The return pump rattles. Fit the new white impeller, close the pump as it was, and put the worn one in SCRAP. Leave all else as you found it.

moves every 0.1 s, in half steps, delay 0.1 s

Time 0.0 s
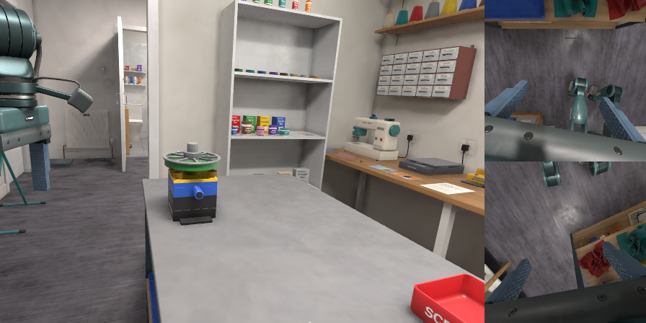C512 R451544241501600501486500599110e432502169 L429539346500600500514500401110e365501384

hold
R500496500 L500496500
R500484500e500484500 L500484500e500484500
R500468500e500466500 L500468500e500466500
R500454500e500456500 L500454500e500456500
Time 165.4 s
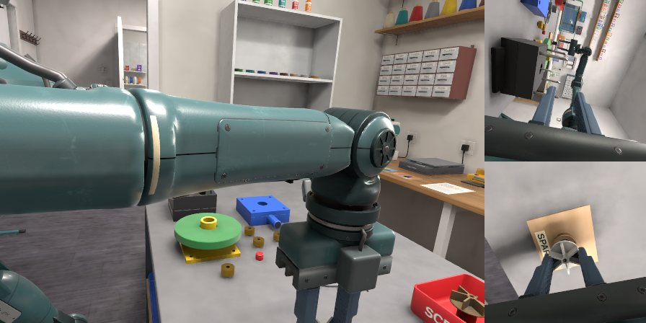C512 R529559323501600500594499534038e465505283 L463547466536500407500400500030e378511512

R456458594e518482520
R448470608e525488527
R445476613
R445478613
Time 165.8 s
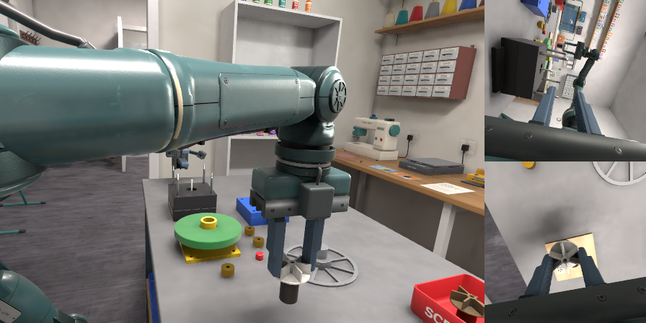C512 R521551340501600500594499535038e468502286 L463547466536500407500400500030e378511512

R445480613
R445478613
R445478613
R447478614500498500500e540476582
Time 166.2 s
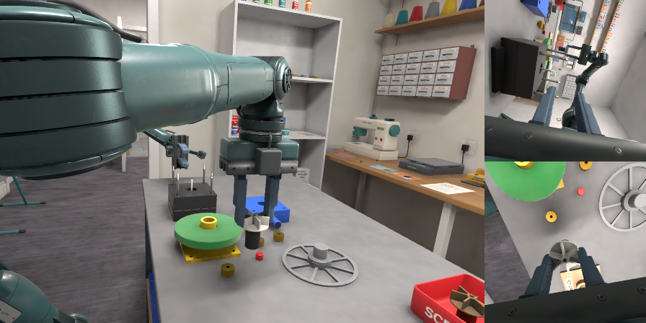C512 R507546368500600500594500535038e479499301 L463547466536500407500400500030e378511512

R447478614e535470586
R447478614
R445478613
R445478613
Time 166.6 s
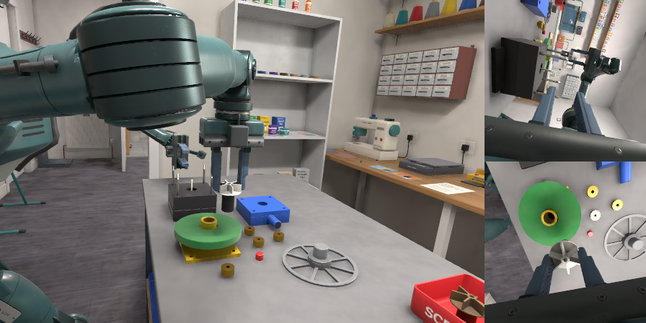C512 R497542389500600500594500535038e484495316 L463547466536500407500400500030e378511512

R445478613
R447478614
R448478612
R450480606e484478606
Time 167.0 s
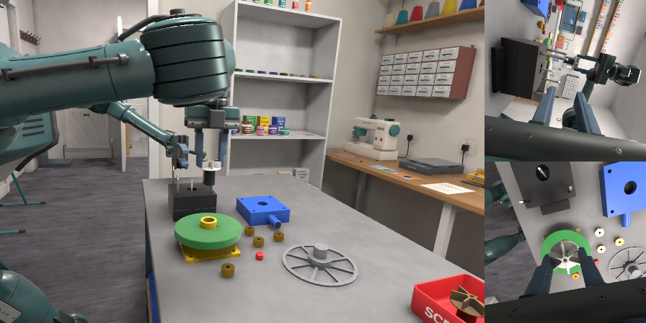C512 R485537414500600500594500535038e487491339 L463547466536500407500400500030e378511512

R455484595e478478594
R461490583
R468504566
R475516549
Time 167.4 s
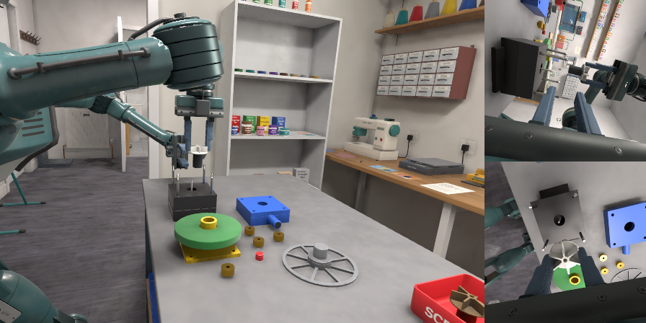C512 R475534435500600500594500535038e483487360 L463547466536500407500400500030e378511512

R487524525
R497526508
R500516500
hold
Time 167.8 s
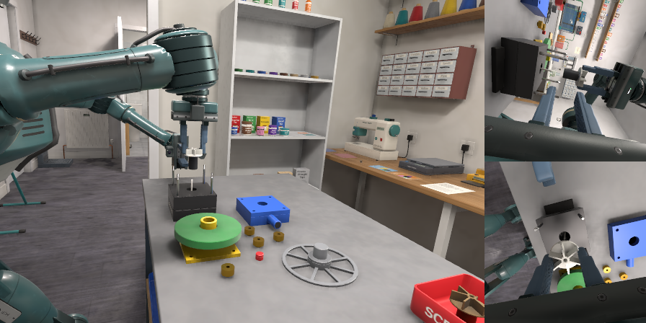C512 R472539442500600500594500535038e481489367 L463547466536500407500400500030e378511512

R500500500
hold
R500502500
R498510499
R497518498500498500500
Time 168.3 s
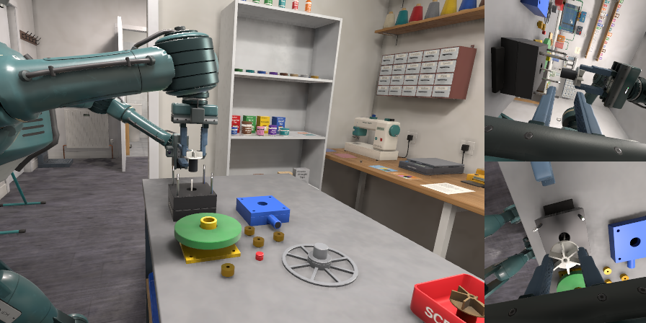C512 R472540442500600500594500535038e481489367 L463547466536500407500400500030e378511512

R500520497
R501518498
R500518500
R500518500
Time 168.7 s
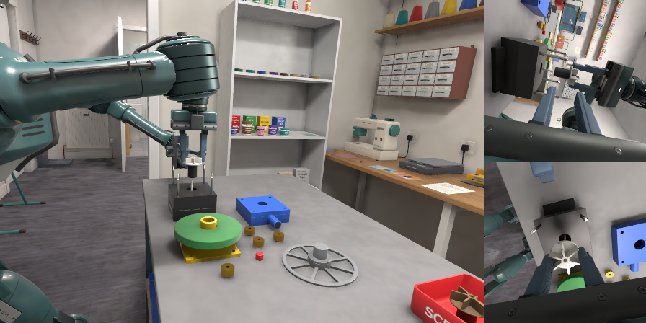C512 R472544441500600500593500536038e482491367 L463547466536500407500400500030e378511512

R500514500
R500510500
hold
hold
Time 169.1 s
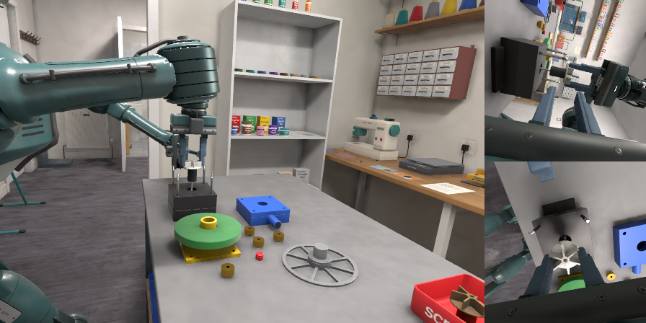C512 R471546441500600500593500536038e482493367 L463547466536500407500400500030e378511512

hold
R500522500
R500538500
R502554501
R502566501
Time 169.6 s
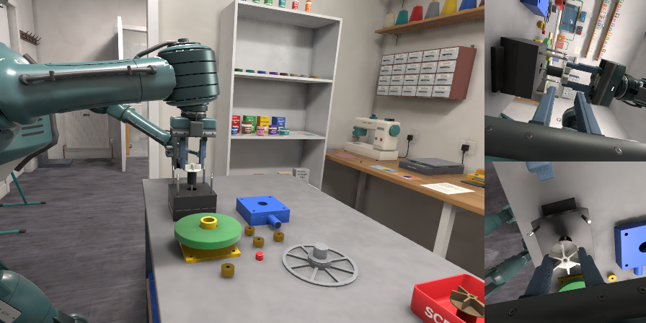C512 R471548441500600500593500536038e482494367 L463547466536500407500400500030e378511512

R502568501
R500560500
R500548500
R502536501
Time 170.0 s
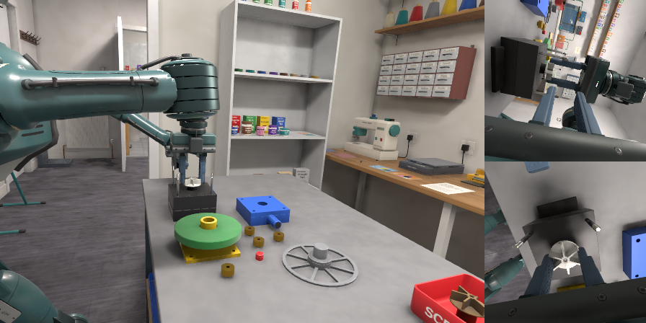C512 R471560441500600500593500536038e483500367 L463547466536500407500400500030e378511512

R502526501
hold
hold
R502512501
R502502501500500500523
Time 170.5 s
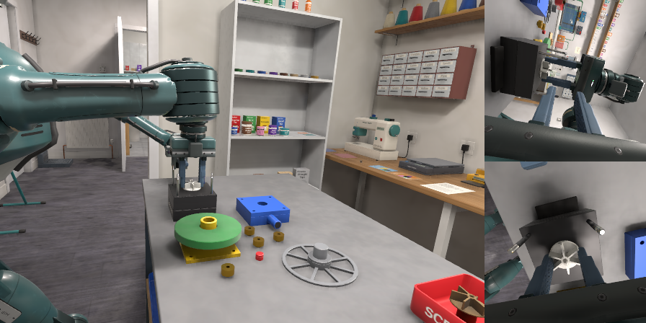C512 R471561441500600500593500536038e483500367 L463547466536500407500400500030e378511512

R500500500
hold
hold
hold
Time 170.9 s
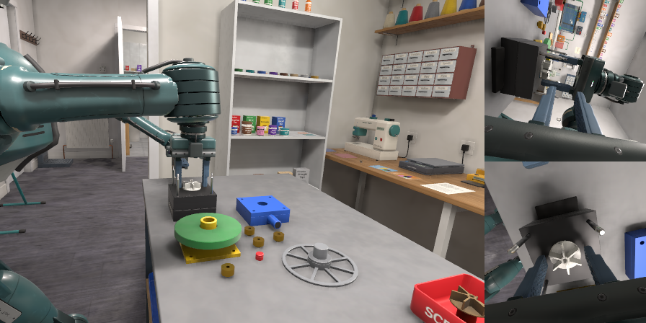C512 R471561441500600500593500536061e483500367 L463547466536500407500400500030e378511512

hold
R502496501
R502470501
R501442498500500500469
R513422485
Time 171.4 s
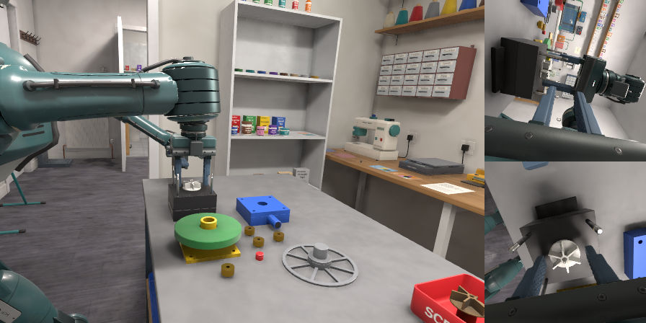C512 R472556441500600501593500536060e483497366 L463547466536500407500400500030e378511512

R529420466
R551448438
R570482415
R580508404
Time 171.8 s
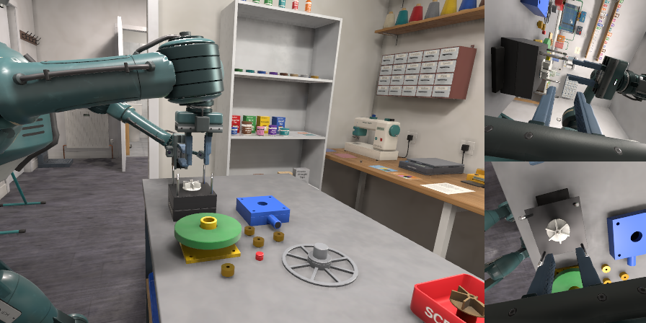C512 R478543434501600501593499536030e485492359 L463547466536500407500400500030e378511512

R580522404499500502500
R577534405e508514413
R575542408
R572544411
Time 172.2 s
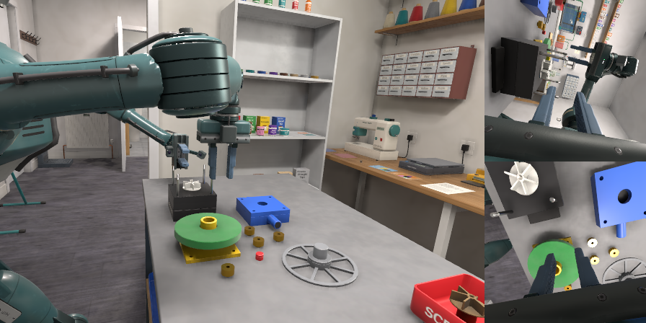C512 R497548411500600500593500536030e488496334 L463547466536500407500400500030e378511512

R569546416
R563544425
R555542436
R542542451
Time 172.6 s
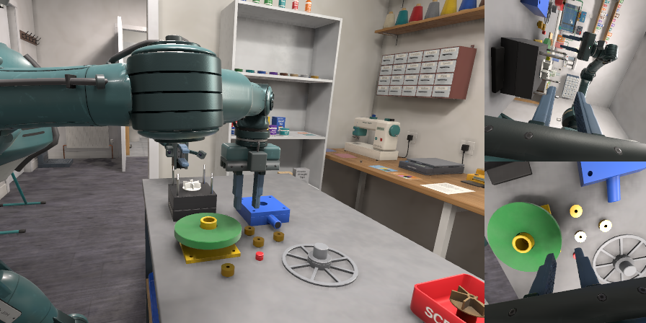C512 R509557395500600500593500536030e487500323 L463547466536500407500400500030e378511512

R528542464
R515538482
R505530493
R500518500
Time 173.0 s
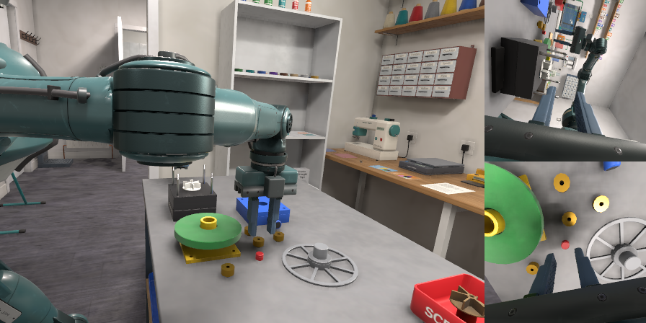C512 R516565387500600500593500536030e486504318 L463547466536500407500400500030e378511512

hold
hold
hold
R500514500
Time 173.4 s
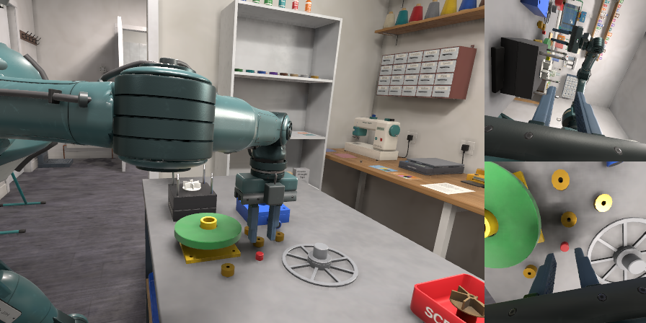C512 R516568387500600500593500536030e486505318 L463547466536500407500400500030e378511512

R498530499
R498542499
R500540500
R500532500
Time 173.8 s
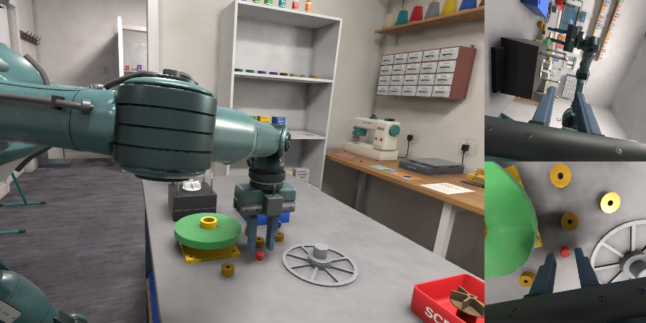C512 R516575387500600500593500536030e486508319 L463547466536500407500400500030e378511512

R500520500
R500510500
hold
hold
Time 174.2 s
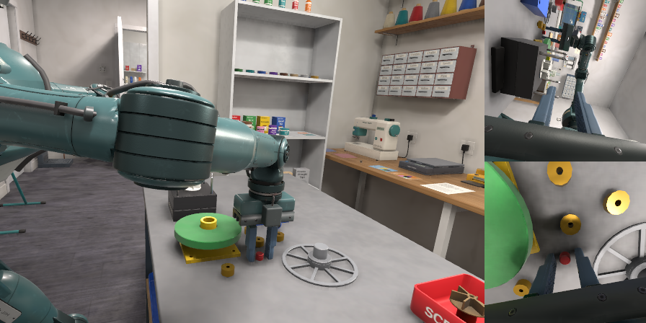C512 R516578387500600500593500536030e486510319 L463547466536500407500400500030e378511512

R500500500500502500484
hold
R500500500500500500500
hold
hold
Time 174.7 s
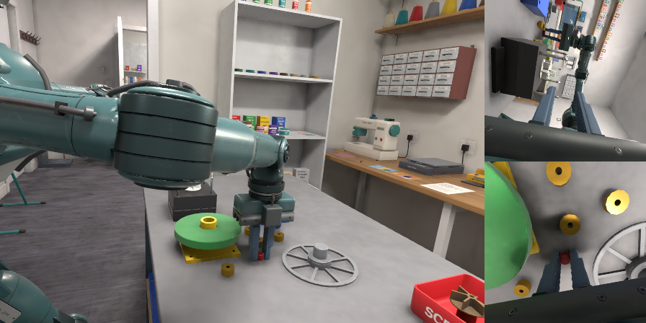C512 R516578387500600500593500536015e486510319 L463547466536500407500400500030e378511512

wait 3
R500492500
R500480500
R495458507
R486442517e501470506 Le500502500
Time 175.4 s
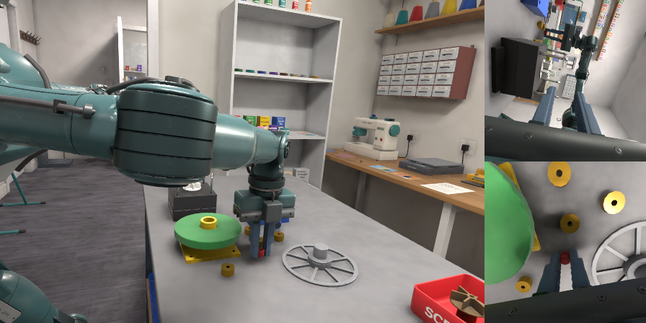C512 R516575387500600500593500536015e486509319 L463547466536500407500400500030e378511512

R470432540
R453434560
R440442575
R434452580
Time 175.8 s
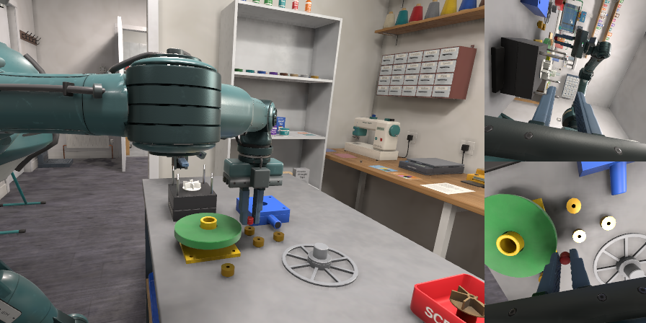C512 R508561397500600500593500536015e487503323 L463547466536500407500400500030e378511512

R430456585
R430456585
R430456585
R431460584e491472582
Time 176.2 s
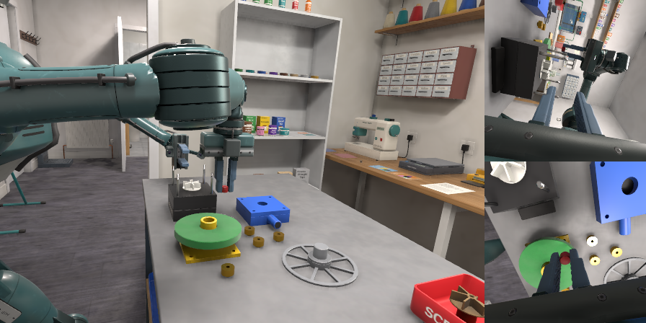C512 R493551415500600500593500536015e488498338 L463547466536500407500400500030e378511512

R432466582e486472583
R437470578
R444480568
R451490559
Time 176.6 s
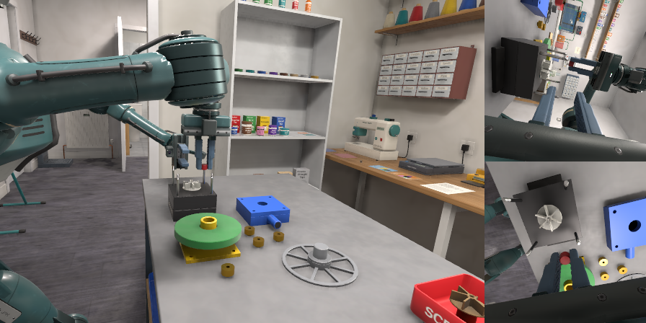C512 R479544432500600500593500536015e485493355 L463547466536500407500400500030e377511512

R462506547
R474520533
R486526517
R495522504
